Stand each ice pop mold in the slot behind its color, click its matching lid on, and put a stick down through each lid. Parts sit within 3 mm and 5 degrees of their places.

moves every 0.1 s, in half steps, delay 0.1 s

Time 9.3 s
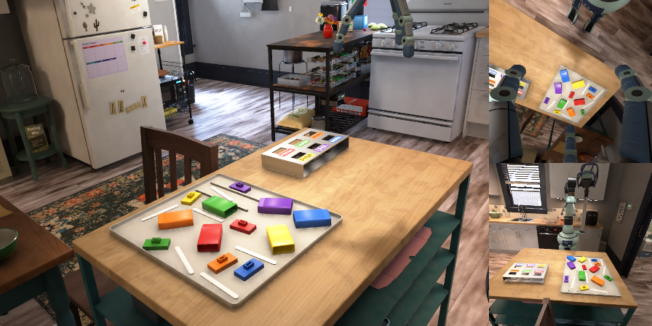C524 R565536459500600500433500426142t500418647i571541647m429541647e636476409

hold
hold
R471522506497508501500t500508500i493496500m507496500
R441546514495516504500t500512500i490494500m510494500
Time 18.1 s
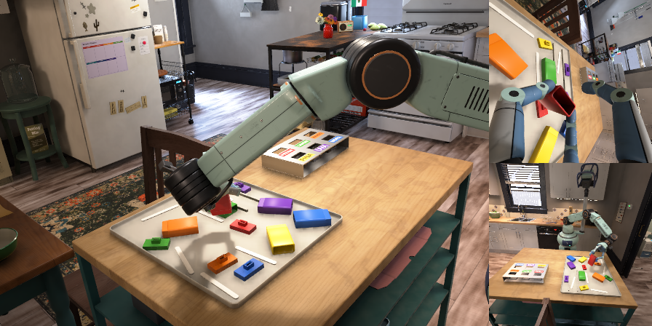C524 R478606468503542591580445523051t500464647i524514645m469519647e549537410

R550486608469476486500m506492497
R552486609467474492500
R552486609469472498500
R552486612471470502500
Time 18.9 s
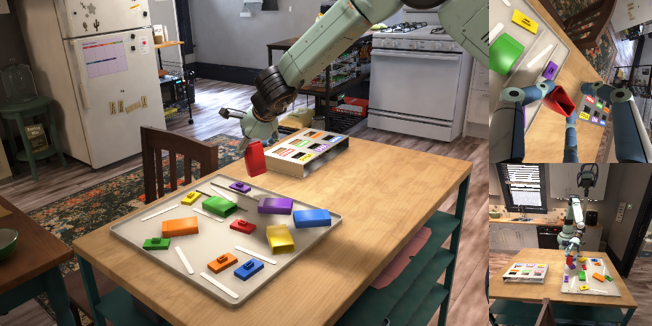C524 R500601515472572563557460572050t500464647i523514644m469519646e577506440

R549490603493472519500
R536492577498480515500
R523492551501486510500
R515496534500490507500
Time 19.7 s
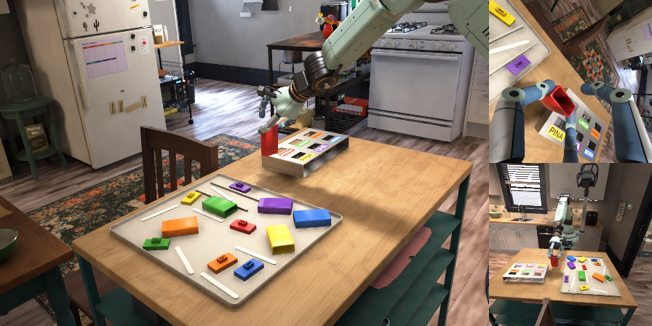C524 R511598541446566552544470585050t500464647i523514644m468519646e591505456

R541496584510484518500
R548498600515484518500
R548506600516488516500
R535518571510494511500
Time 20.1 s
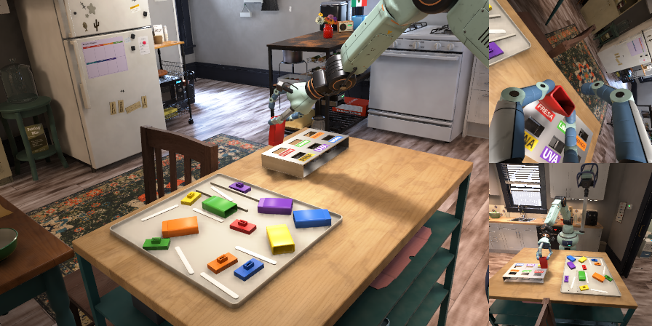C524 R520598560433555551539467586050t500464647i523514644m468519646e596511467

R520530542505498508500
R508526518
R504518509
hold
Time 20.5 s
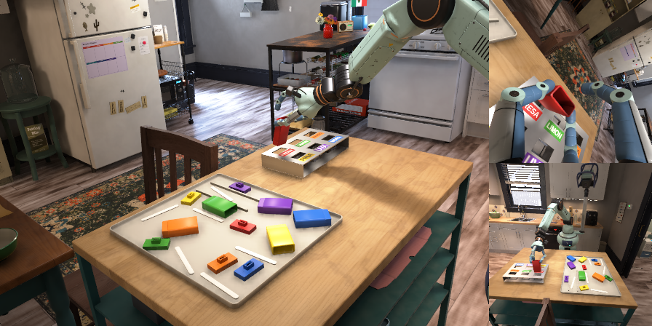C524 R523603568430550551538466586050t500464647i523514644m468519646e599519475

R502502501
hold
hold
R502512501501498503500
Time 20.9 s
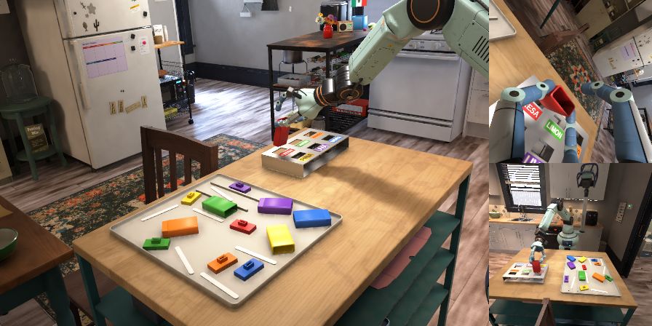C524 R524604569430550551539466586050t500464647i523514644m468519646e599519476

R504522500502496504500
R503522499502496504500
R500516500
R500514500
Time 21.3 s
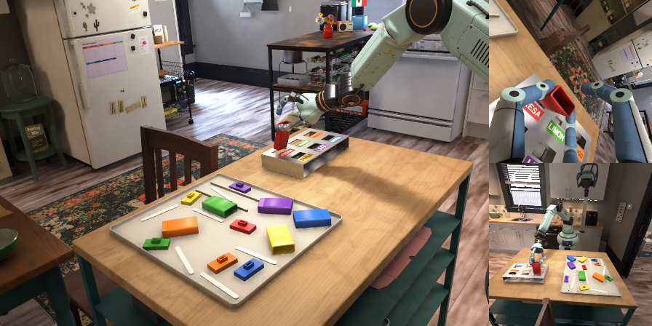C524 R524607569428548550538466586050t500464647i523514644m468519646e599522477

R500510500
R500508500
R498508499
R498506499m506490498
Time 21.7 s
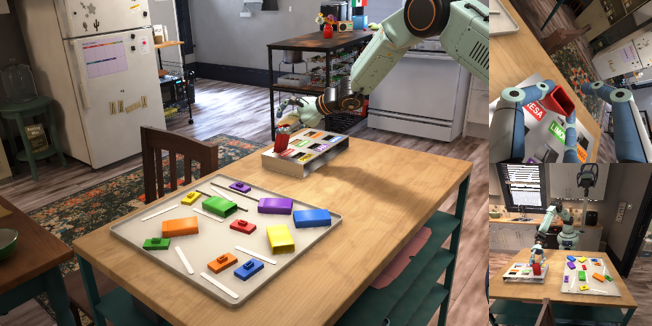C524 R524610569428547550538466586050t500464647i523514644m468519646e598523478

hold
R500502500
hold
hold
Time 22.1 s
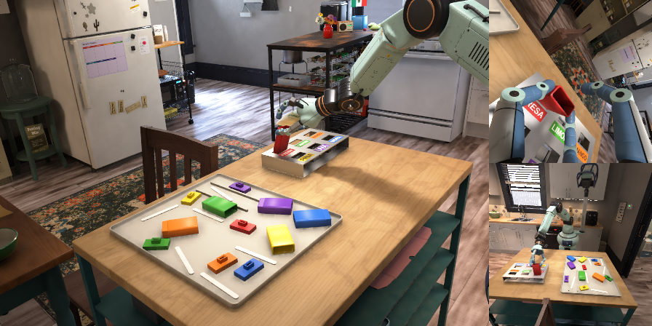C524 R524610569428548550538466586051t500464647i523514644m467518647e598524478

hold
R494502499503500499500
R488504497503502499500
R489506498
R497508501
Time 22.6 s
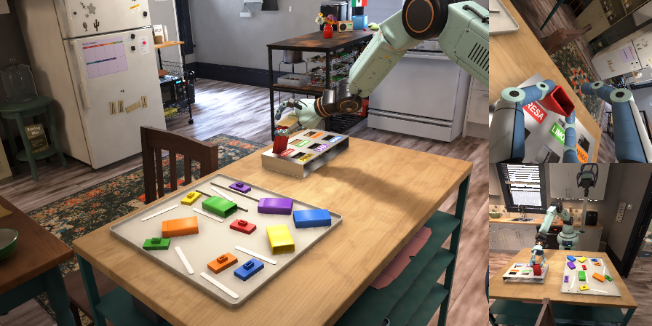C524 R523611568428547551538465586051t500464647i523514644m468518647e597524478

R509506501
R513502501
R509504501499500497500
R500510500499500495500
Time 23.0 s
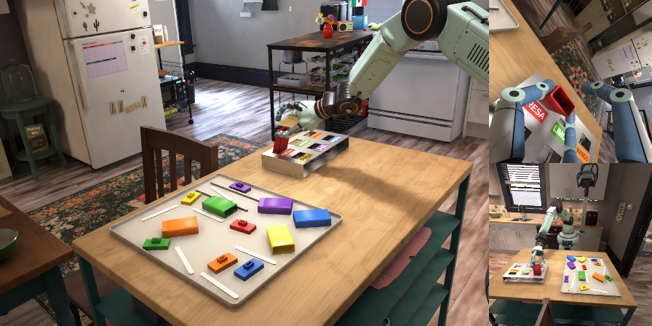C524 R524612569428547551538465585051t500464647i523514644m468518647e597525479

R493512500499500490500
R488512500497500485500
R481514500495500476500
R475516504495500474500
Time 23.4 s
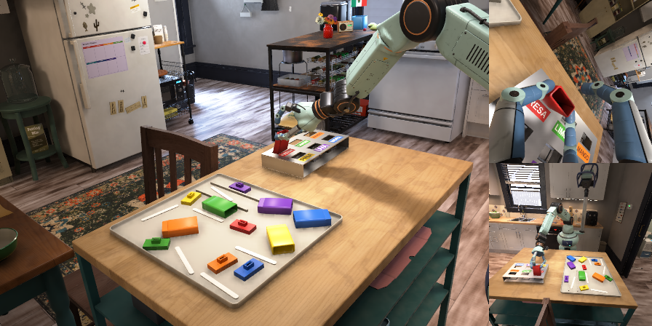C524 R523614569432553551535463586051t500464647i523514644m468518647e596525478

R481518505498500480500
R491518504499500490500
R495514501
R498512499t500506498m506494498
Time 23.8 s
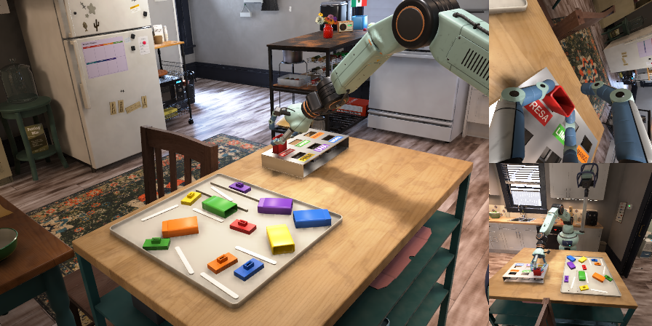C524 R519619569440563549530461587051t500464647i523514644m468518647e592529478

Rt500502500m502498500
Rt500499500i501501500m499500500
R500502500t500496500i503502500m496501500
Rt500494500i505503500m495501500
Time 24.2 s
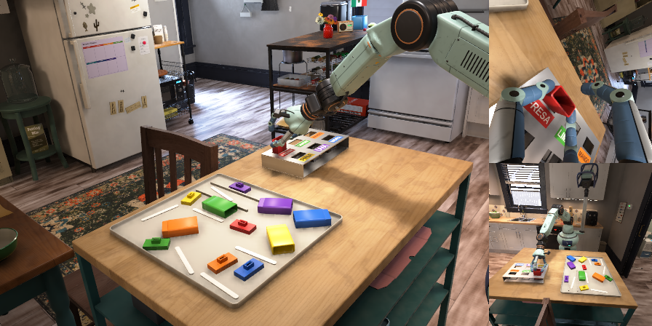C524 R519620569440563549530461587051t500463647i523514644m468520647e592529478

Rt500491500i512507502m491504500
Rt500494500i512506502m495503500
Rt500497500i510505502m498501500
hold
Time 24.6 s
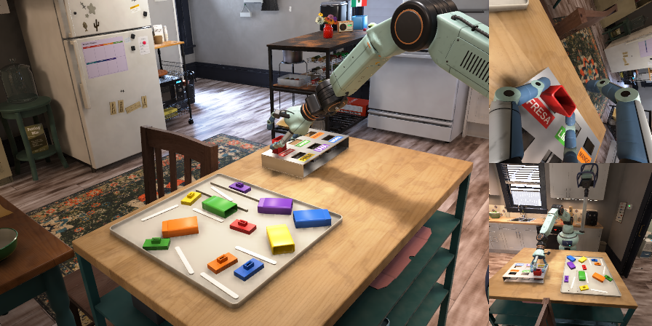C524 R519620569440563549530461587069t500455647i533519646m461522647e592530478

Rt500501500
Ri501501500m501500500
Ri501501500
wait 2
R498462492t500499500i502501500m499501500
R493424477501496498500
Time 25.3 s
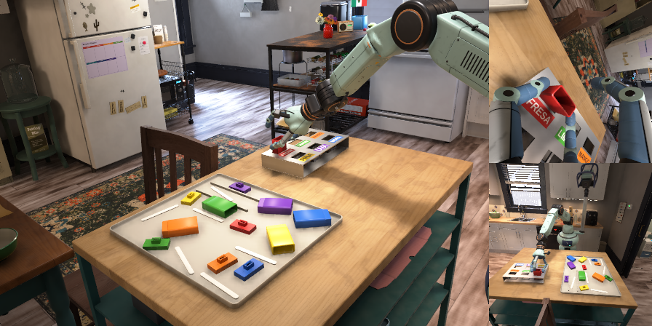C524 R519620569440563549530461587073t500455647i538522647m461522647e592530478

R482410452499490497500
R466418431499484497500t500499500
R449450414499480497500
R438482401499476497500
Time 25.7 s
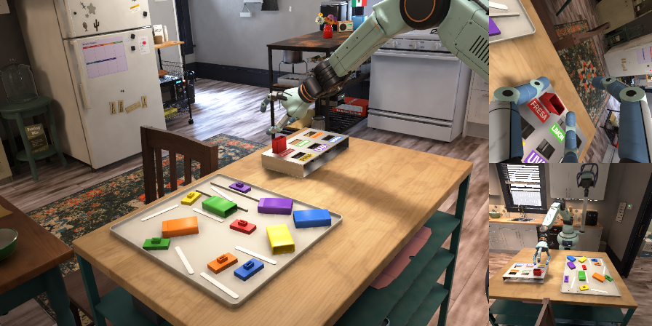C524 R515603560438564545523460589075t500455647i540523647m460523647e593517470

R432508395498472496500
R433520398498470496500
R430526398498468496500
R432526402499468497500
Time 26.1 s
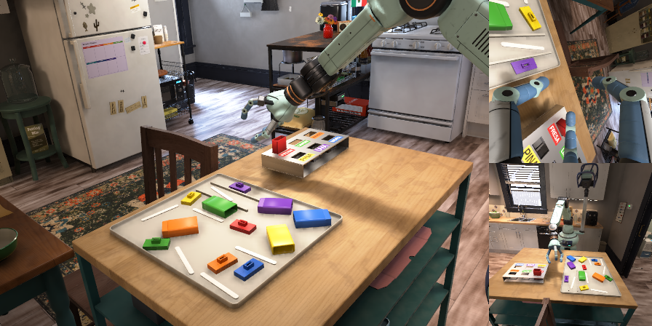C524 R500603537432566532504460592076t500454647i540523647m460523647e589512463

R433526400498468496500
R433526400498468496500
R432528399498468496500
R432526402498470499500
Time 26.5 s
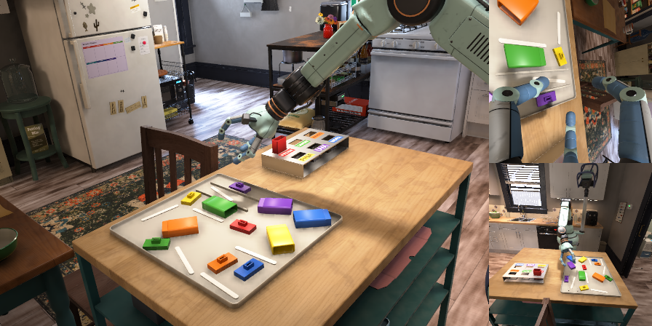C524 R485608515428568514481461590076t500454647i540523647m460523647e582515458

R432526399498470499500
R431528397499472497500
R432534402499476497500
R436540407498480499500
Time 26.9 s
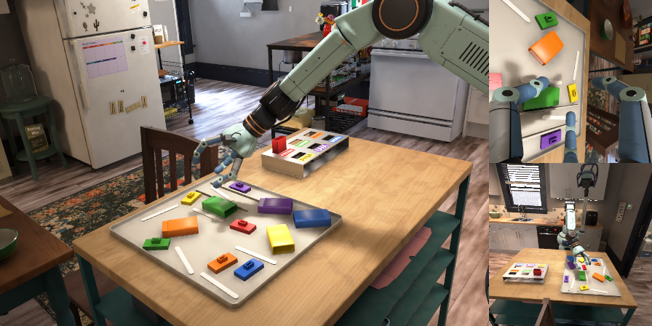C524 R471614492428570498461463584076t500454647i540523647m460523647e573520453

R452546428498486499500
R467546453498492499500
R483534474
R492518486500498500500
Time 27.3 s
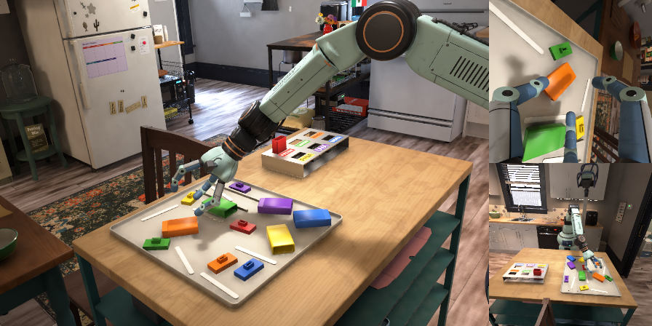C524 R460624476430571489452464580076t500454647i540523647m460523647e565529449

R498506496
R500502500
hold
hold
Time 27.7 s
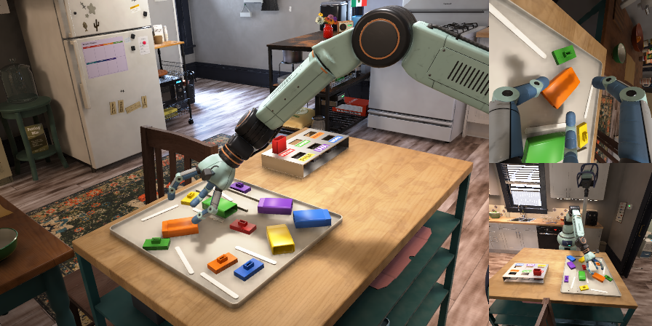C524 R459626474430571489451464579076t500454647i540523647m460523647e563530449

R495520501
R489542503500498500500
R489548503
R496540502
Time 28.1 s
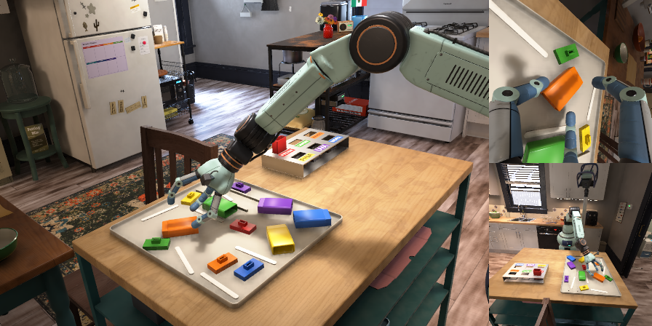C524 R458631475430571488450464579076t500454647i540523647m460523647e562534450

R500522500
hold
hold
Rt500506500i495497500m505497500
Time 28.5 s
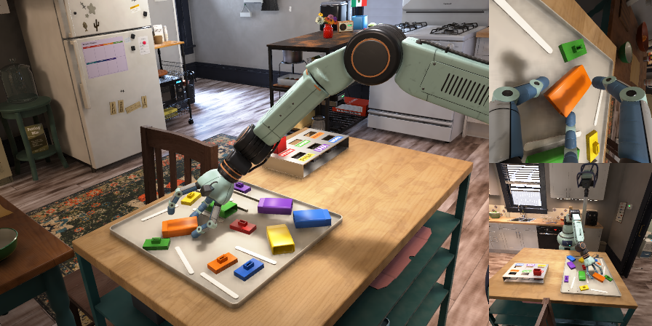C524 R457636475430571488450464579076t500454647i540523647m460523647e560539450

Rt500512500i490494500m510494500
Rt500512500i490494500m510494500
Rt500503499i497498499m503498499
Rt500501499i498499499m503498499
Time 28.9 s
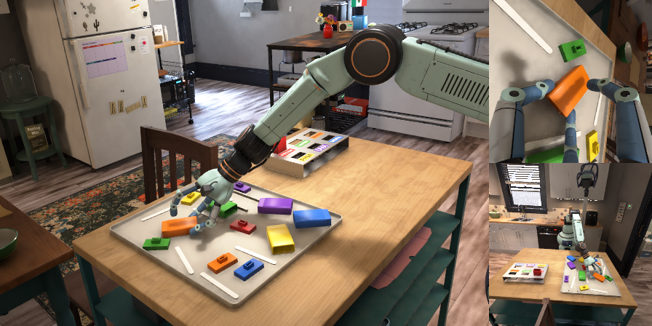C524 R457636475430571488450464579058t500464647i531518647m467520647e560538450

Rm502497499
R500498500499500502500t500504500i498499500m503497500
R502484501498500508500
R504466500498500515500
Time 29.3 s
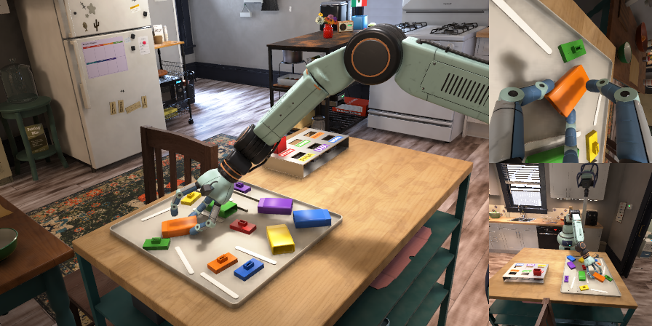C524 R457636475430570488450464579057t500463647i530517646m468520647e560538450

R507446500496500526500m503497499
R509434501494500534500t500502499
R508424502493498535500
R507424504493498535500
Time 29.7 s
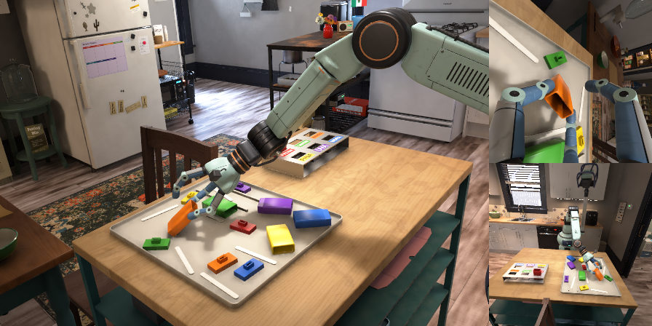C524 R458623475417554486459457580056t500463647i530517646m468520647e564532451

R505438503495500532500
R503458502496500523500
R502476501497500512500
R502488501499500506500
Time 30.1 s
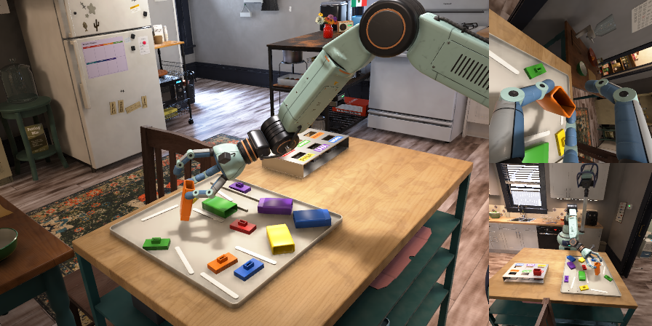C524 R459610475408536484467453582056t500463647i530517646m468520647e568527453

hold
hold
hold
hold
